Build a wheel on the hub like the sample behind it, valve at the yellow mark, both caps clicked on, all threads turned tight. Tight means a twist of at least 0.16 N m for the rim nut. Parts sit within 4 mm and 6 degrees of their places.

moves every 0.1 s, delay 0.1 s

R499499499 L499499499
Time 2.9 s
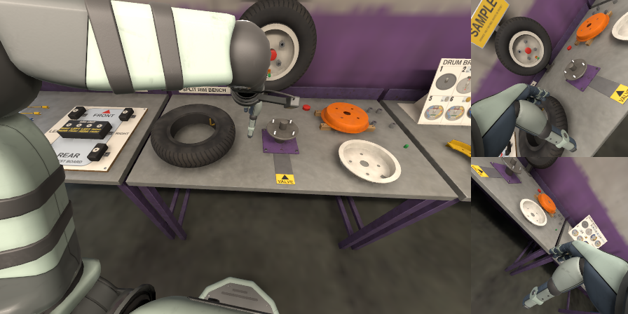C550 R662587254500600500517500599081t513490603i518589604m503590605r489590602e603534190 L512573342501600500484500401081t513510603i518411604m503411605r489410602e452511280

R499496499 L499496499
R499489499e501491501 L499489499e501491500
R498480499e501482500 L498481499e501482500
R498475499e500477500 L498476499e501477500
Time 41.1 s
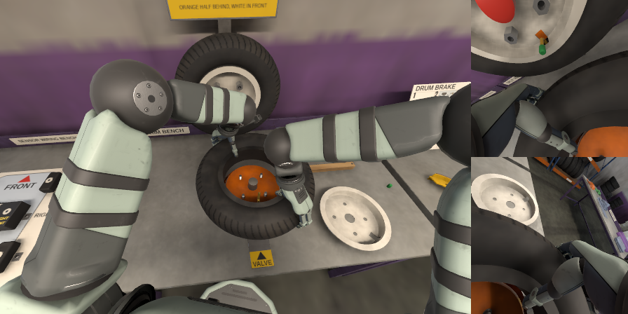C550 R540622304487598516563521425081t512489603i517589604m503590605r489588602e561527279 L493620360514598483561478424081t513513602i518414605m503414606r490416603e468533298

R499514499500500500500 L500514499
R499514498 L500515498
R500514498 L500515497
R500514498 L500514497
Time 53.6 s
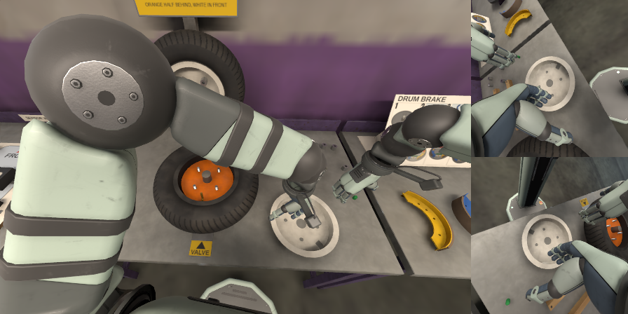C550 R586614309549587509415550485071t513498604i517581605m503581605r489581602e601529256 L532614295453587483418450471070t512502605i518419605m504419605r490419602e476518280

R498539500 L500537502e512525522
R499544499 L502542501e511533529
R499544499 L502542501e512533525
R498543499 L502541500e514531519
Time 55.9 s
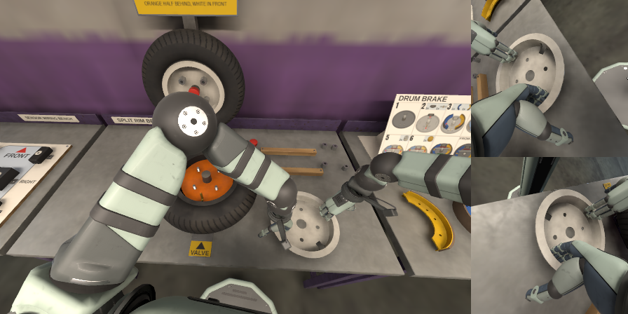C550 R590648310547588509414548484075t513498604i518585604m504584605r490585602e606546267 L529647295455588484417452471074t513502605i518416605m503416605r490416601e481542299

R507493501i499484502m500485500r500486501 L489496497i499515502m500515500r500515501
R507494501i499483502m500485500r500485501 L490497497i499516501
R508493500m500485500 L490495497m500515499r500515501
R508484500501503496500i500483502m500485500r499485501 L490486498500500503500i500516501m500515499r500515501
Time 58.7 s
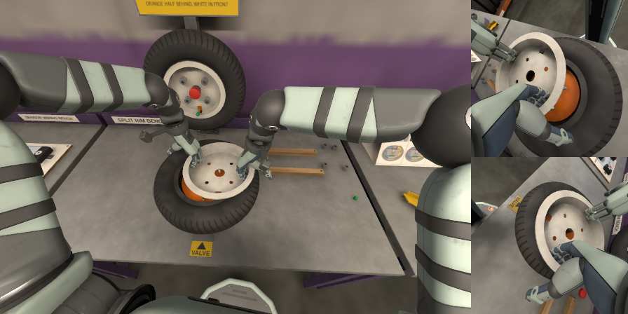C550 R512610323545587482419549532071t513498604i518581605m503580605r490581602e556531284 L453610343454588510415453521069t513502605i518420605m504420605r490420602e429523290

R484500501500506498500m500489500 L470498515502502503500i499513501
R497500498r499491500 L482497508
L490497504i499513501m500510499
Li499513501r499511500e499504504
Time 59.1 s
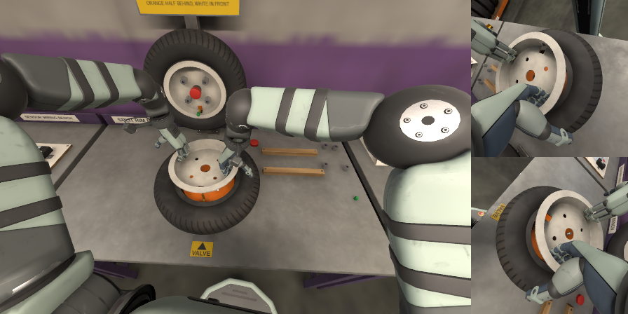C550 R503610325544587480420549536071t513498604i518581605m503580605r490581602e550533284 L445610348454588513416452525070t513502605i518420605m504420605r490419602e430524290

hold
Li499513501
R508501496m501490499 L492498502
R510505497500500497500r500492501 L492502500503496502500m500510500
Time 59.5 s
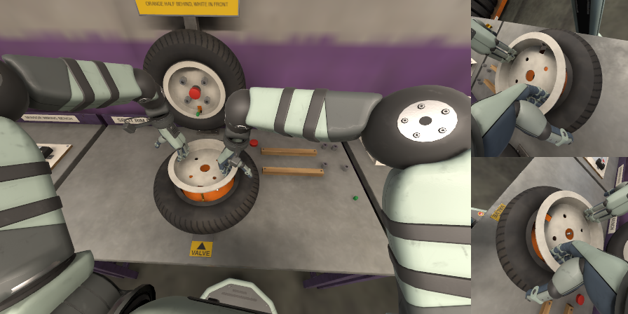C550 R503610325544588480420548536071t513498604i518581605m503580605r489580602e550533284 L445610348454588513416452526070t513502605i518419605m504419605r490419602e428524291

R511510497501499497500 L493506498504495502500
R511514497501500497500 L493509498504495501500
R510514496501501498500m500490500 L493510500
R510513496500501498500 L493511501
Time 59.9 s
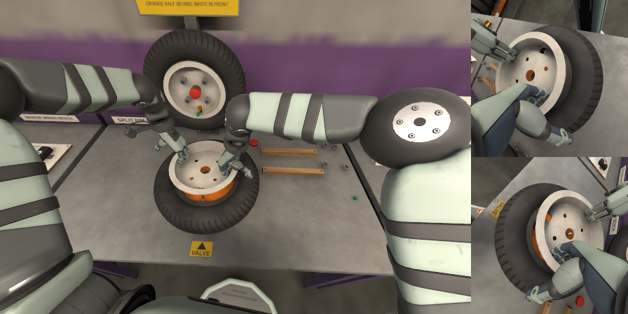C550 R503614326545588482420548535071t513498604i518581605m504580605r489581602e550534285 L445613347454588513415452522070t513502605i517420605m503419605r490419602e426525291

R510512496r500492500 L493510501
R510508496
R509503496 L493500501i500513501
Lm500510500
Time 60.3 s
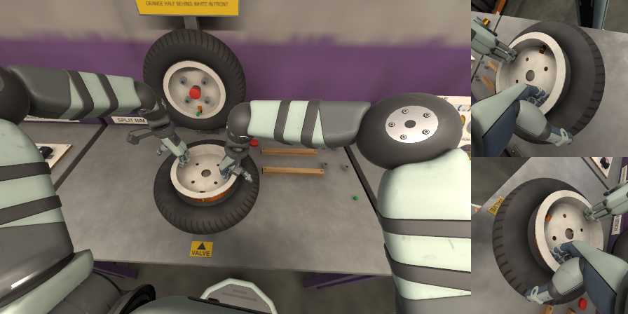C550 R503618325544588483419548535071t513498604i518581605m503581605r490581602e550536286 L445618347454588513415452522070t513502605i517419605m503419605r490419602e425527292

hold
Ri499483501
hold
R510502495500501497500 L495499502r499512501
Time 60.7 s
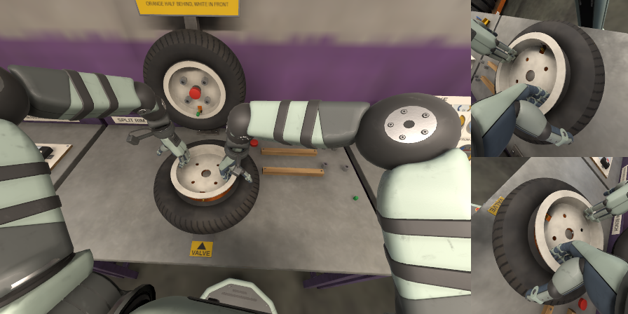C550 R503618326544588483419548535071t513498604i518581605m503581605r490581602e550536287 L444618347454588513415452522070t513502605i518419605m503419605r490419602e425527292

R511504495501501497500i500483501r500493501 L495500501503498502500i499512501
R511506495 L495503500
R510508495 L494505500
R509511495m500491500 L493508501
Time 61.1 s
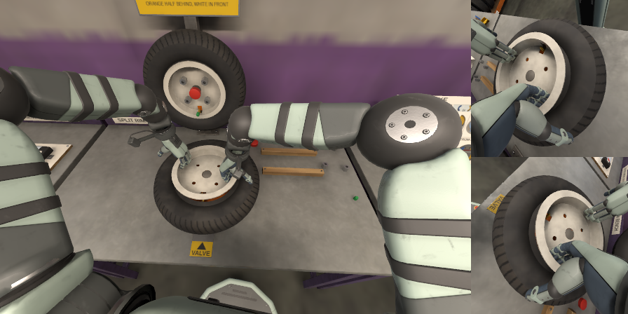C550 R504621325545588484419547535071t513498604i518581605m503581605r490581602e551537287 L445620346454588515415452521070t513502605i517419605m503419605r489419602e425527293

R509512496 L493509502
R509513496 L493510502
R509513496 L494510502r500512501
R509512496 L494509502i500512502
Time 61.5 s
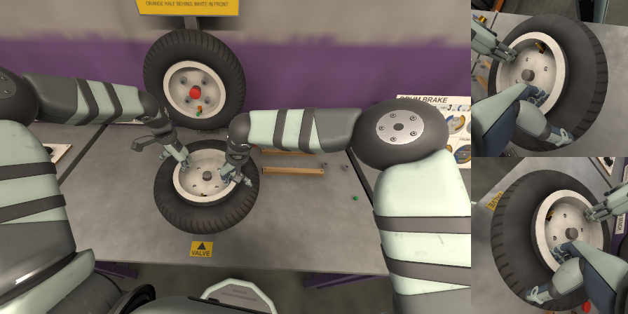C550 R504626325545588484419547536071t513498604i518581605m503581605r490581602e551539289 L445625346454588515415452521070t513502605i517419605m503419605r489419602e425530295

R509510496 L493508502
R509506497 L493504502
Rr499494501 Li500512501m500509500
hold
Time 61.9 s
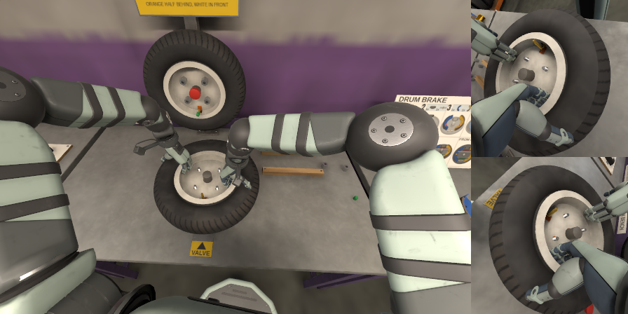C550 R503628326545588485419547536070t513498604i518581605m503580605r490580602e550541290 L445627347454588515415452521069t513502605i518420606m503420605r489420602e425531296

Lm500508500r500510500
R509503497r500495500 L494500502i500511500
R504502499 L499500500i500510500m500507500
R498501502m500493500 L505498499
R494495503m500494500 L509492498r499508501
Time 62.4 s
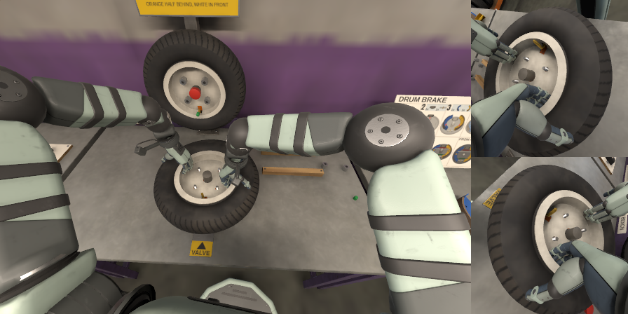C550 R502628326545588484420548536066t513498604i518576606m503576605r490577602e548541290 L446627347453587515415451520066t513502605i518424606m503424605r490423602e426531296

R492486503m500498501r500501500e487501499 L512484497i500505500m500503500r499505501
R495474501i500494499m500505500r500504500 L509473496i500501500m500496500r499501500
R500468498500502500500i500505500m500507500r500505500 L505467497501499500500i500493500m500493500r500494500
R514477495502505500500i500513499 L500476498501494499500i500491500r501492499
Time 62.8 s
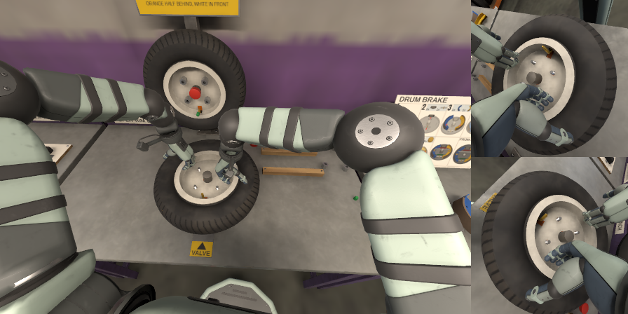C550 R500620327546587483421549537062t513498604i518566606m503577605r489579602e546538288 L449618346453587515415450519065t513502605i518427606m503423605r489426603e427526292

R529490493503510501500i500514500m500504500 L496489497502488497500m500496500r501493499e485502494
R548499490505516502500i500509499 L492496496503482494500i500496499
R561501488507521503500m500501500 L488496496504477492500r500498500
R569502484508523503500 L487495494505474492500
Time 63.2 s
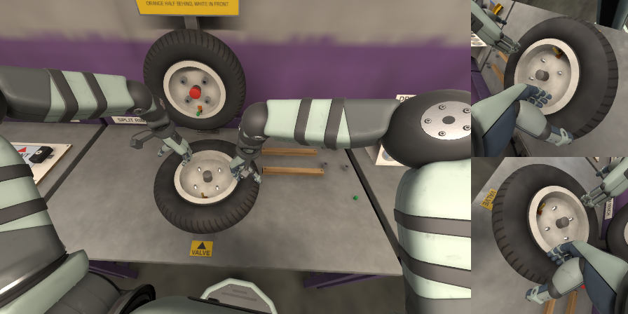C550 R514617325541589480428545552070t513498604i518580606m503581605r489581602e558535286 L447615345456589509410456500070t513502605i518420605m503419605r490420602e421526290

R571504482508524503500i500501500 L487494493506473492500
R570508482508524503500e563506475 L486494493506472491500
R570511483507524503500e560512471 L485495494505472491500
R570513483507523502500e557515466 L485496495505473491500
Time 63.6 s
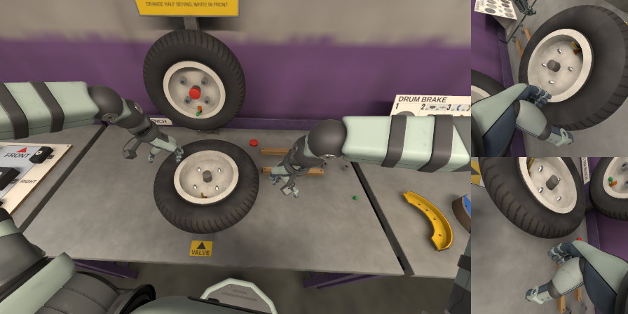C550 R542621318529593478449534579071t513498604i518581605m503581605r489581602e586534277 L441613343466594500413469461070t513502605i518419605m503419605r490419602e407529282

R570513483508524502500e553519461 L485496494505473491500
R570513483508524502500 L485495493505473491500
R570513483508524503500 L485494493505472491500
R570512482508523503500 L485494493505472491500e476521479
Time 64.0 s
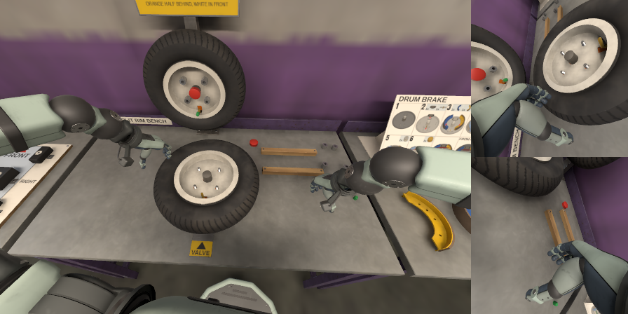C550 R571626311519596480479523595071t513498604i518581605m503581605r489581602e609541260 L435612340480598496432483428070t513502605i518419605m503419605r490419602e394535272

R570513482508524502500 L486496493505473492500e472538484
R569513483507524502500 L487496494505475492500e472550489
R569513483507524502500 L486496495505477493500e478549492
R569513483508524502500 L488497496504482495500e488535496
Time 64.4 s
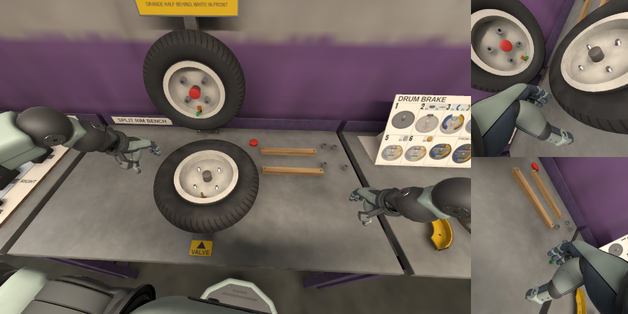C550 R603633304507599488516511598071t513498604i518581605m503581605r489581602e627563230 L428610338496600498467497406070t513502605i518419605m503419605r490419602e381555264

R569514481508524503500 L493498496502487496500e494522498
R565513482507522503500 L497499497
R558512484507520502500e493538468
R545508488505516501500e494522480
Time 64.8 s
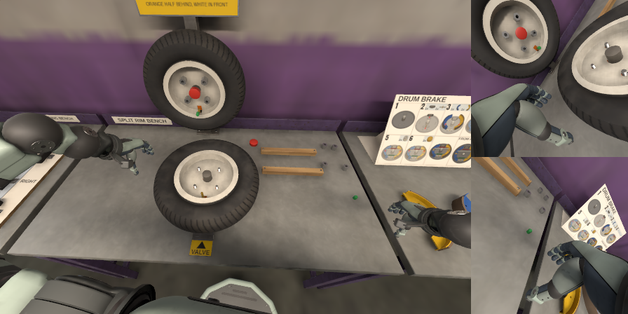C550 R629639298500600497546502589071t513498604i518581605m503581605r489581602e626585212 L426610338500600500478500402070t513502605i518419605m503419605r490419602e378561263

R530505491503511500500 L499500499
R515501496502506500500 L499500499500500500500
hold
hold
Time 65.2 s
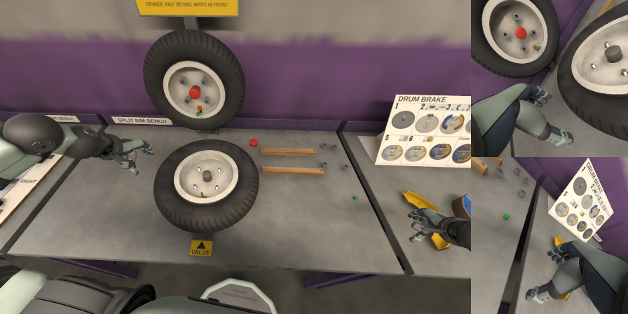C550 R638640295499600500555501583071t513498604i518581605m503581605r489581602e625589209 L427610338500600500478500402070t513502605i518419605m503419605r490419602e379561263

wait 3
Rt500499500i500501500m500495499r500499500
Rt500497500i498504500m500477493r500485498
Rt500494500i496506499m501464478r501463485
Rt500493499i496506498m502465465r502457465
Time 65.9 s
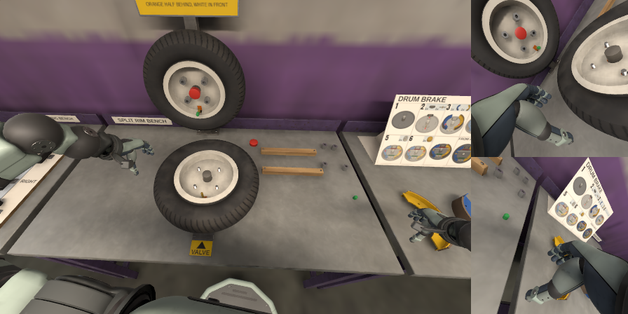C550 R638640295500600500555500583069t513496604i517583605m503573604r489577602e625589209 L427610338500600500478500402070t513502605i518419605m503419605r490419602e379561263

Ri497504499m501478466r502471459
Rr502488471
Rr501498488
Rm500500497r500499495
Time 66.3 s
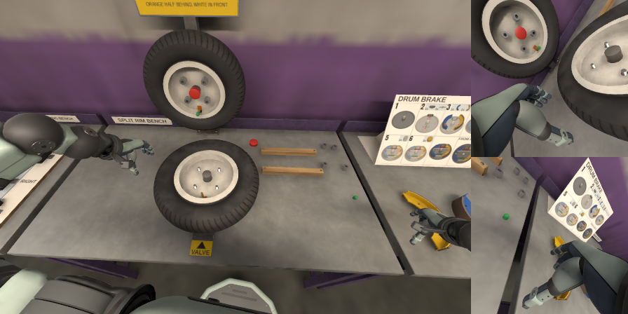C550 R638640295500600500555500583061t513490603i513589604m505537565r492534560e625589209 L427610338500600500478500402070t513502605i518419605m503419605r490419602e379561263

Rr500500496 B500500501
B501498507
B503494520
B506489535
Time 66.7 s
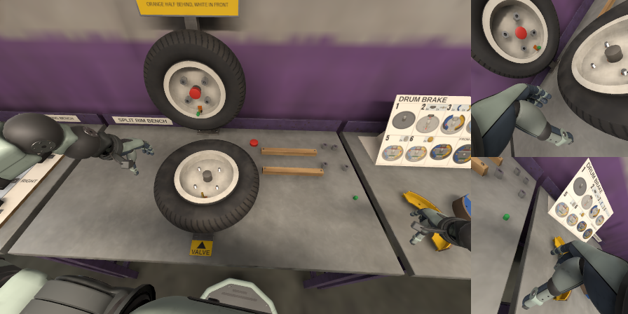C550 R638640296500600500555500583061t513489603i513589604m505537563r492533556e626589211 L427610338500600500478500402070t513502605i518419605m503419605r490419602e379561262

B509485549
B511482560
B512479568
R500500499 B513478573
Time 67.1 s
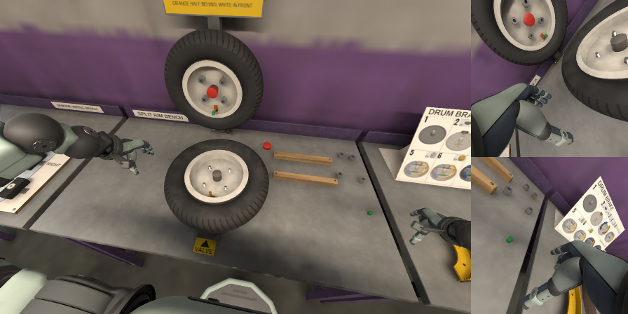C550 R638640296500600500555500583061t513489603i513589604m505537563r492533555e626588213 L427610338500600500478500402070t513502605i518419605m503419605r490419602e379561261

B514477575
B514478575
B513479570
B512481564
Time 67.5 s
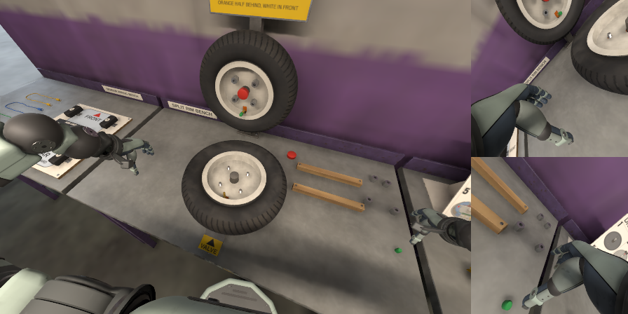C550 R638640296499600500555500583061t513489603i513589604m505537563r492533555e625589209 L427610338500600500478500402070t513502605i518419605m503419605r490419602e379561264

B510484554
B507487543
B505491528
B502496513
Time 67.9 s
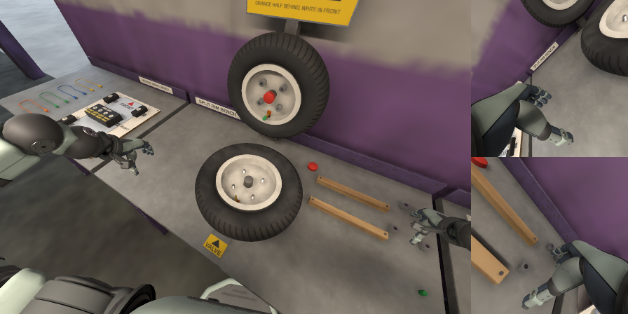C550 R638641295499600500555501583061t513489603i513589604m505537563r492533555e624589209 L426610338500600500478500402070t513502605i518419605m503419605r490419602e378561263

hold
hold
hold
hold
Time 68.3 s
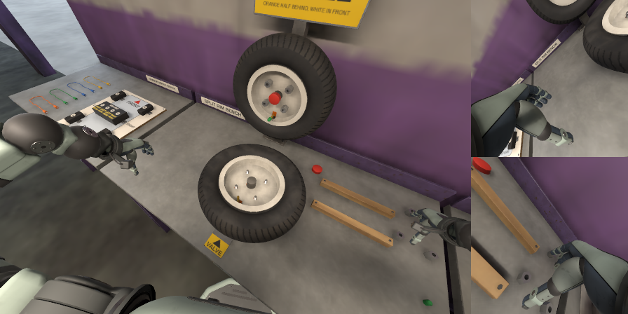C550 R638640295500600500555500583061t513489603i513589604m505537563r492533555e625589209 L427610338500600500478500402070t513502605i518419605m503419605r490419602e379561263

hold
hold
hold
hold
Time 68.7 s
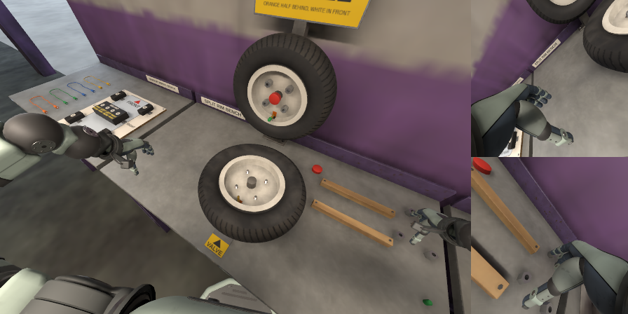C550 R638640295500600500555500583061t513489603i513589604m505537563r492533555e625589209 L427610338500600500478500402070t513502605i518419605m503419605r490419602e379561263

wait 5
R500499499
hold
R500500499
hold
hold
R499501499500494500500t500502501i500499501
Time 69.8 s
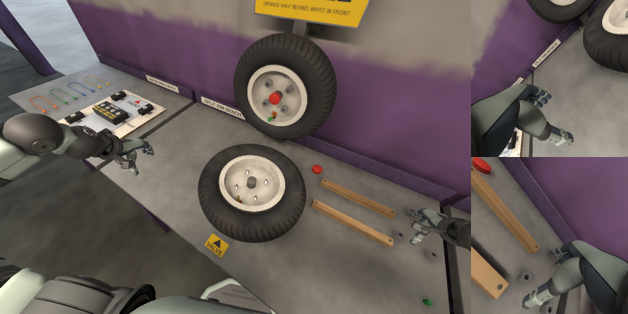C550 R638641295500600500555500583061t513489603i513589604m505537563r492533555e625589209 L427610338500600500478500402070t513502605i518419605m503419605r490419602e379561263

R499503498500487500500t500505501i500495501
R499506497500481500500t500508501i500492501
R498507497500477500500t500510501i500491501
R498507498500475500500t500510500i500492499
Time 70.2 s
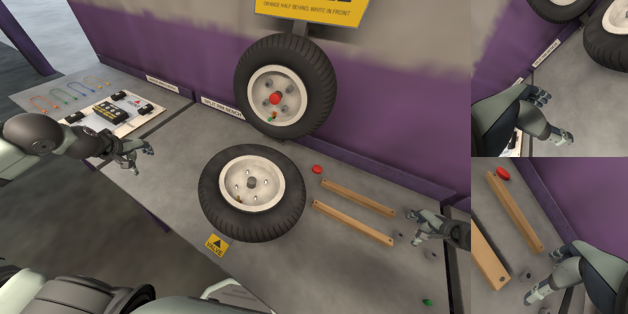C550 R638643295500600499537501593052t513494604i513580606m505537563r492533555e624591207 L427610338500600500478500402070t513502605i518419605m503419605r490419602e379561263

R497508498500474500500t500507500
R497508498500474500500t500504499
R498508498500475500500t500504498i500497499
R498513498500477500500t500507500i500495500
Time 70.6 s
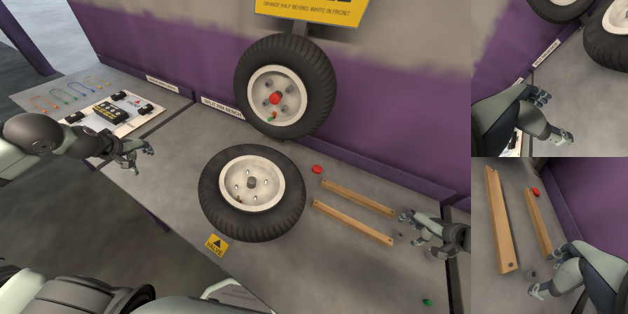C550 R637646295500600500501500600039t513504605i513573605m505537563r492533555e623591206 L427610338500600500478500402070t513502605i518419605m503419605r490419602e379561263

R498519497500481500500t500504500i500494500
R499520498500489500500t500504500i500495500
R500518498500496500500
R499511499t500503500
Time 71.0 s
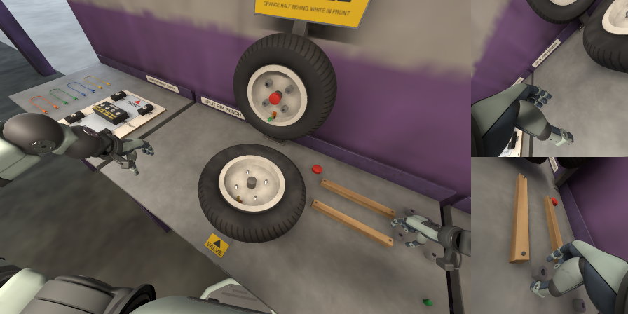C550 R637654294500600500479500598030t513510605i513567605m505537563r492533555e625588209 L427610338500600500478500402070t513502605i518419605m503419605r490419602e379561263

Rt500503500i500495500m500500499
Rt501513498i501486498m500500497r500501498
R500499499t500501500i499500500m501500500r500501500
Rm500500501r500500501
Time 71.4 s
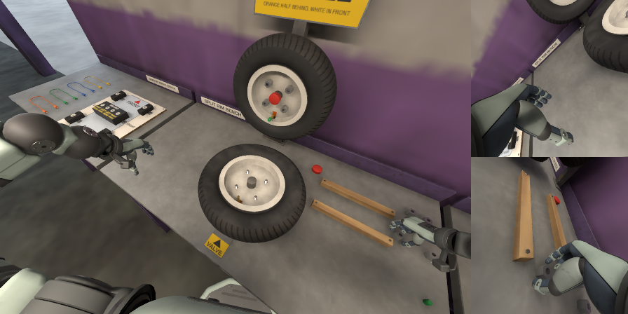C550 R637656294500600500478500598017t514518604i514558605m505537561r492534554e625588210 L427610338500600500478500402070t513502605i518419605m503419605r490419602e379561263

Ri499508501
hold
hold
R500499497t500503500i500498500
R501499496t500507500i500494500
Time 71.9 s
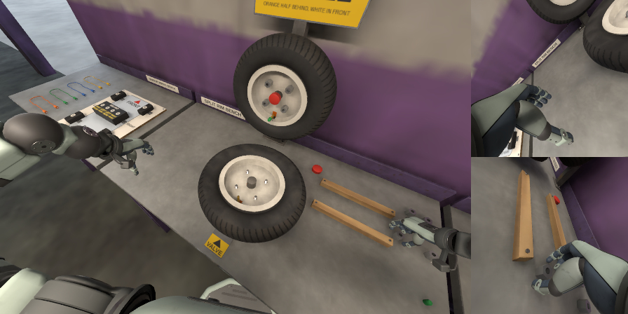C550 R637656294500600500479500598026t513513605i513566605m505537563r492534556e625588210 L427610338500600500478500402070t513502605i518419605m503419605r490419602e379561263

Rt500510500i500491500
R500499498t499511500i500489500
Rt500502499i500496499
Rt501510497i502488497m500500498r500500498
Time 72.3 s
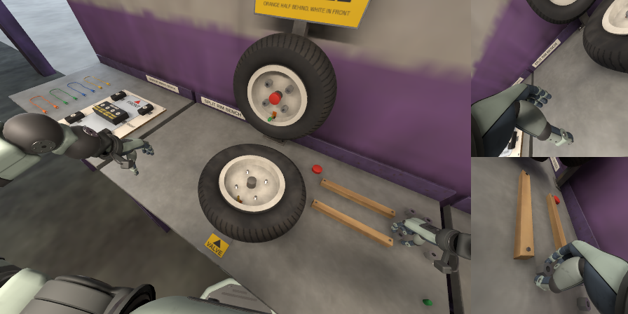C550 R637656293500600500479500598011t513523605i513556606m505537563r492534556e625588209 L427610338500600500478500402070t513502605i518419605m503419605r490419602e379561263

Rt502519493i503480493m500500497
Rt503526490i504475490r500500497
Rm500500497
R499497499r500500498
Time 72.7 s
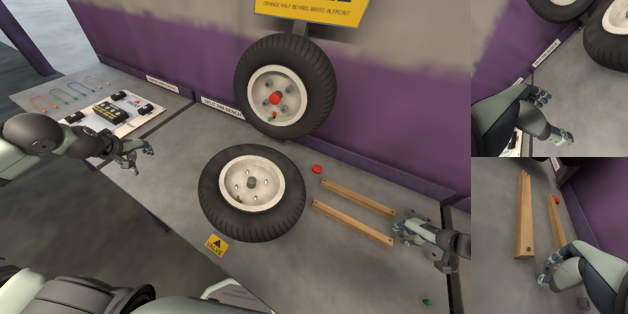C550 R637656293500600500479500598008t513525604i513553605m505537560r492534553e625588209 L427610338500600500478500402070t513502605i518419605m503419605r490419602e379561263

R498487499m500500497r500500498
R495475501500499500500r500500498
R480468507500497500500
R463467513500496500500m500500498r500500498
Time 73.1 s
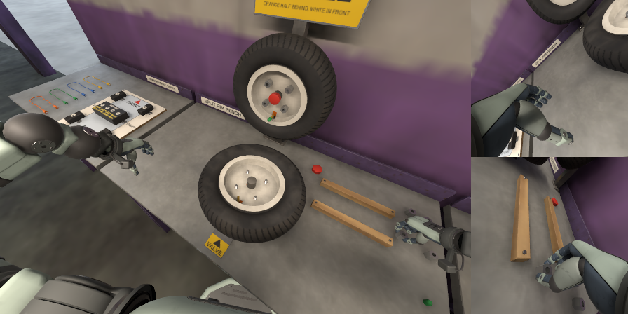C550 R635649294500600500478500597008t513525604i513553605m505537557r492534551e625588209 L427610338500600500478500402070t513502605i518419605m503419605r490419602e379561263

R450470518500495500500
R444472521500494500500
R442473522500494500500m500500498r500501498
R442473521500494500500
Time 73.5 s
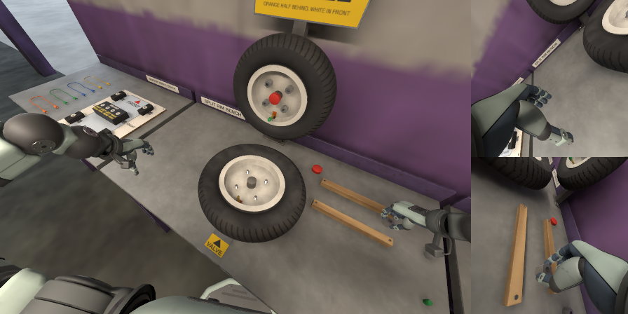C550 R618638301501600500471500596008t513525604i513553605m505537555r492534549e626583213 L427610338500600500478500402070t513502605i518419605m503419605r490419602e379561263

R442473521501494501500
R442474521501494501500
R441476522500493501500m500501499r499501499
R440477522500493500500
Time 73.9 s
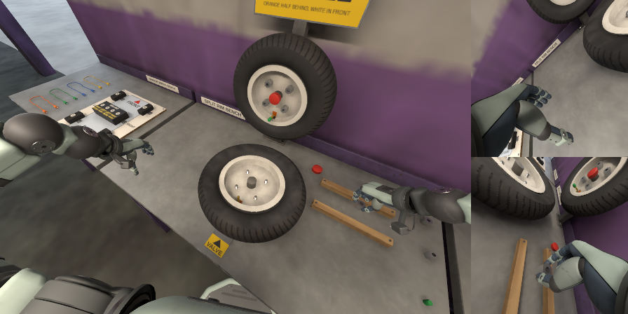C550 R591626311500600500462500592008t513525604i513553605m505537553r492535548e626563230 L427610338500600500478500402070t513502605i518419605m503419605r490419602e379561263

R440481522500493500500
R439484523501494501500
R437489523501493501500
R437493523501493501500
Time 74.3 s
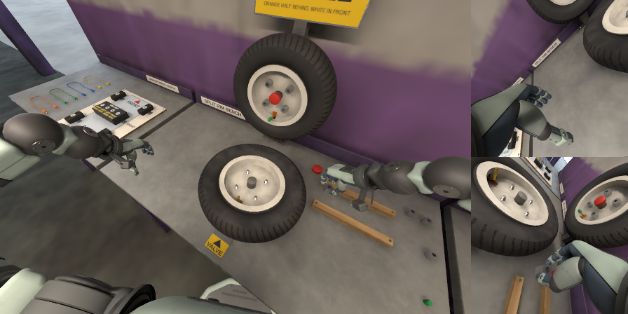C550 R566618321500600500453500588008t513525604i513553605m505538553r491536547e617547251 L427610338500600500478500402070t513502605i518419605m503419605r490419602e379561263

R438496523500493500500
R438498523500493500500
R442500521501494501500
R450503517501495501500
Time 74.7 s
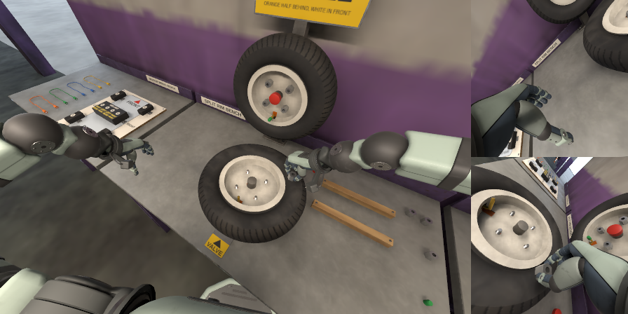C550 R540617331501600499444501583008t513525604i513553605m505538553r491536547e599540271 L427610337500600500478500402070t513502605i518419605m503419605r490419602e379561263

R470510510
R488515503500498500500
R500512500
hold
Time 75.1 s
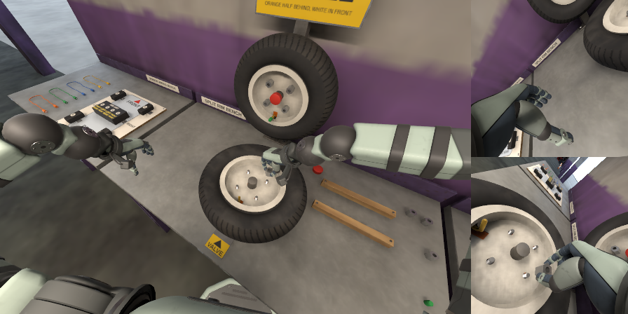C550 R529621335501600500441501581008t513525604i513553605m505538553r491536547e593541277 L427610337500600500478500402070t513502605i518419605m503419605r490419602e380561263

R501500499501500501500
hold
hold
hold
